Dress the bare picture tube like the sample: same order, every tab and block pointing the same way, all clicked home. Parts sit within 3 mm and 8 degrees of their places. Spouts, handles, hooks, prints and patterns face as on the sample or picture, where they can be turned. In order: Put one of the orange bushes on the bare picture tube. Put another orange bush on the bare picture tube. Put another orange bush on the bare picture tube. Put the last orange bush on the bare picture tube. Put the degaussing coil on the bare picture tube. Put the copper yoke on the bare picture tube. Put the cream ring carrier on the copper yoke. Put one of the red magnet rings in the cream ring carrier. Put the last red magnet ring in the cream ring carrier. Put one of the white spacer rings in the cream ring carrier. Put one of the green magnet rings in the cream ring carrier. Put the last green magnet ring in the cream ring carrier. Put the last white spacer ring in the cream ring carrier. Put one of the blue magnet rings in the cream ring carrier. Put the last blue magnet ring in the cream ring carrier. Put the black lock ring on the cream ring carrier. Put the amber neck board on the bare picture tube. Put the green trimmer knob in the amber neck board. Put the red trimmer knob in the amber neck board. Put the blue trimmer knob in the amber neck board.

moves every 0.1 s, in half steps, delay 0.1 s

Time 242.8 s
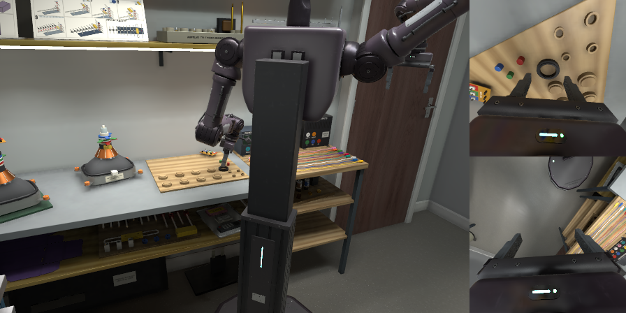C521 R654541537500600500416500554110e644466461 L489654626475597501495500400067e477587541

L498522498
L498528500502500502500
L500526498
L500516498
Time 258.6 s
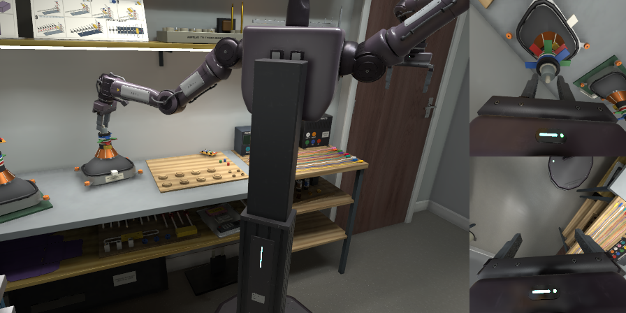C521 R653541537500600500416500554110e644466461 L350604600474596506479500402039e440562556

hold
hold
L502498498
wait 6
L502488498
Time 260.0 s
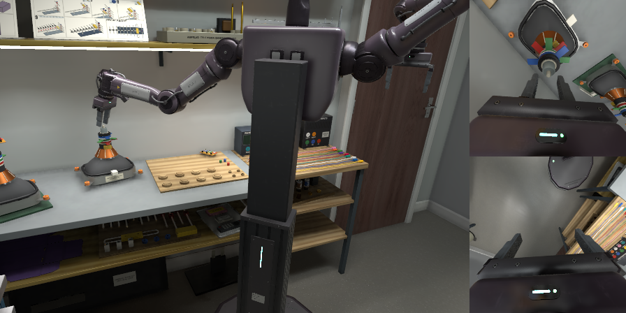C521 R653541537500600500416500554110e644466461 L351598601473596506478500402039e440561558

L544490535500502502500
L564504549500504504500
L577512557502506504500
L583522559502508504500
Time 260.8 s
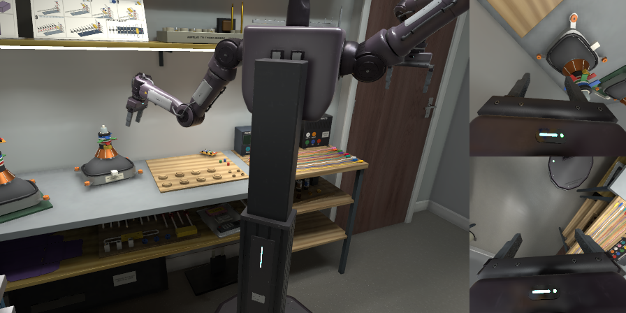C521 R653541537500600500416500554110e644466461 L383606625467594510470500405072e459577560

L585540552502506504500
L587538554502506504500
L587538552502506504500
L585538552502508504500
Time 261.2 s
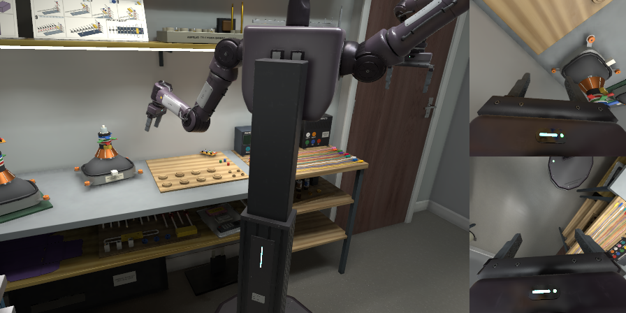C521 R653541537500600500416500554110e644466461 L402615637464593513466500406072e464580556

L585538550503508506500
L585538552503506506500e488496497
L585538552502506504500e485492510
L585538552504508504500
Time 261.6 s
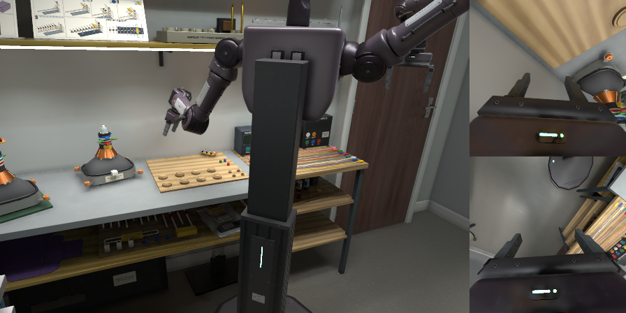C521 R653541537500600500416500554110e644466461 L421624649461591516462499408072e462580555

L585538552504508504500
L585538552502506504500
L587536552502506504500
L587536552502508504500
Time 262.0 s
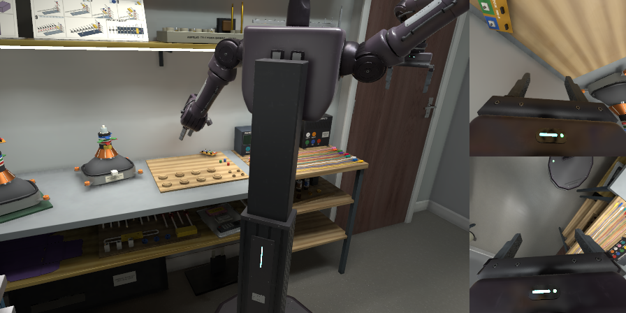C521 R653541537500600500416500554110e644466461 L441633662459589519457500410072e461577562

L585538552502506504500
L581536551504506504500
L574534546504506504500
L563538537502506504500
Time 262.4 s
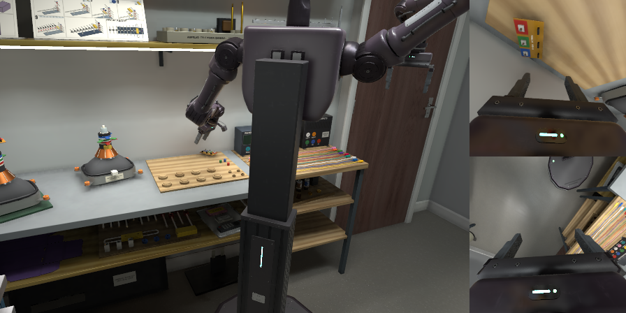C521 R653541537500600500416500554110e644466461 L458641674457587523453500412072e466575574

L547540527
L526534513502502500500
L511524505502502500500
L502510500
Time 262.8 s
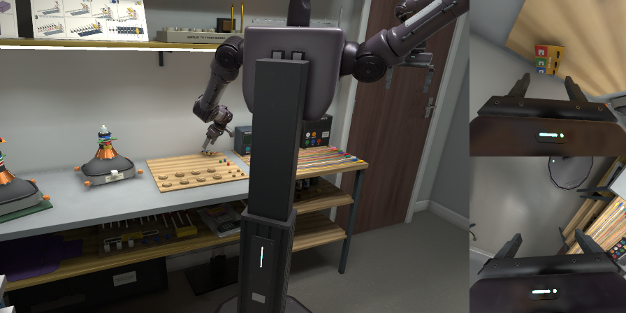C521 R654541537500600500416500554110e644466461 L465649678456586524452500413072e471573580

hold
hold
hold
hold
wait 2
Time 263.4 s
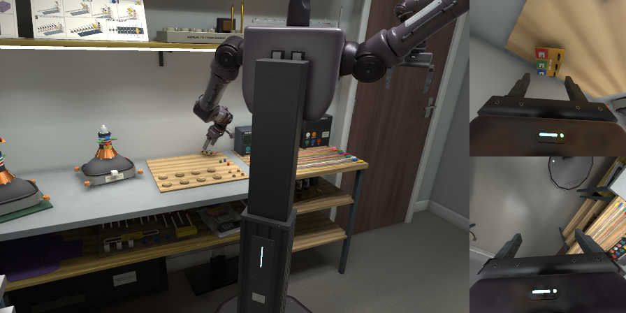C521 R653541537500600500416500554110e644466461 L465650678456586525451500413072e471573580

L500500498
hold
L500500498
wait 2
L500508496
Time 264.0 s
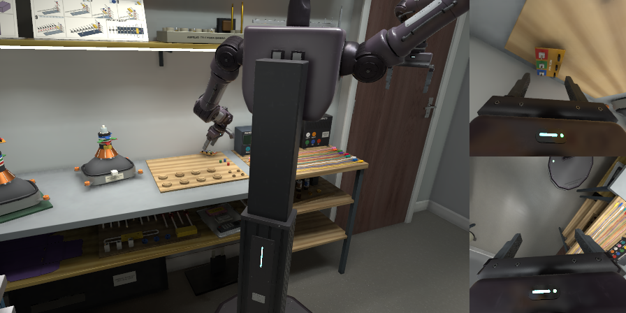C521 R653541537500600500416500554110e644466461 L465650678456586525451500413072e471573580

L500518496
L500528498
L502536498
L502532498
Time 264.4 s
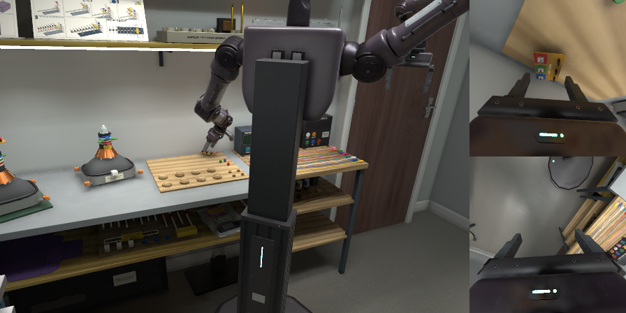C521 R653541537500600500416500554110e644466461 L465655678456586524451500413072e474573582

L500522498
hold
hold
L500498496500500498460
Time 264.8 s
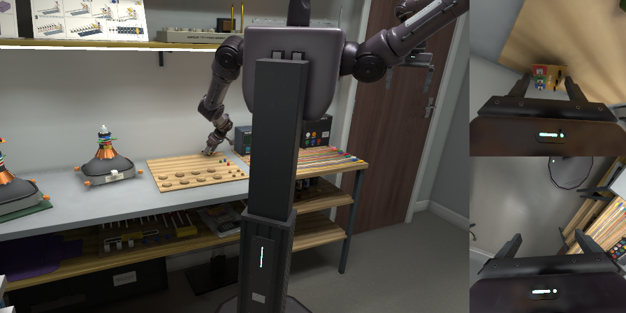C521 R653541537500600500416500554110e644466461 L465659678456586525451500413072e476573583

L500500498500500500460
L500498498500500500460
L500498498
L500498498500500500460
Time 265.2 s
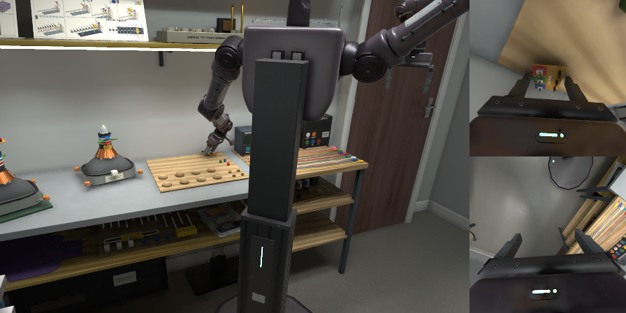C521 R653541537500600500416500554110e644466461 L465659678456587524451500413058e476573583

L500498498500500500490
L500498498500500500490
L500498498500500500490
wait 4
L500490498
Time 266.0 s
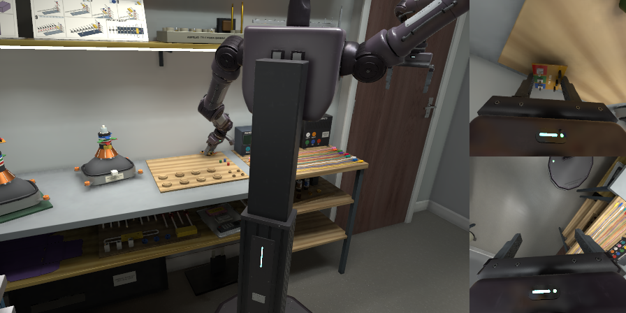C521 R653541537500600500416500554110e644466461 L465659678456587524451500413055e476573584

L498480496
L495472493500502500500e479498490
L494470487500506500500
L489480473500512500500
